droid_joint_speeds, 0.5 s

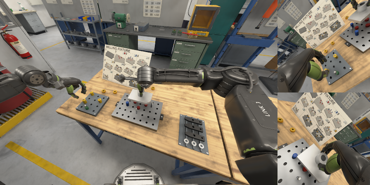R joints 91 22 -93 104 53 -85 88, 512 -22 151, 0 0 -100, 100 -6 0, 33, tips 15 23 124, 24 72 125, 6 70 125, -10 42 56, -22 42 51. L joints 95 76 -96 107 86 -52 7, 488 336 161, -1 0 -100, -91 42 1, 27, tips 15 -26 124, 24 -68 125, 6 -68 125, -10 -41 66, -22 -39 60. Torso joints 461. Base. Head -1 46. Camera 105 1 570, 69 -1 -72, -2 -100 0

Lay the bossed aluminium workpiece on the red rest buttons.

[-0.03, -0.02, -0.05, -0.01, -0.04, 0.02, 0.05, 0.81, 0.000, 0.000, 0.000, 0.000, 0.000, 0.000, 0.000, 0.000, 0.000, 0.000, 0.000, 0.000, 0.000, 0.000, 0.000, 0.00, 0.00, 0.00, 0.00, 0.00, 0.00, 0.00, 0.71, 0.000, 0.000, 0.000, 0.000, 0.000, 0.000, 0.000, 0.000, 0.000, 0.000, 0.000, 0.000, 0.000, 0.000, 0.000, 0.000, 0.000, 0.000, 0.000, 0.00, 0.00]
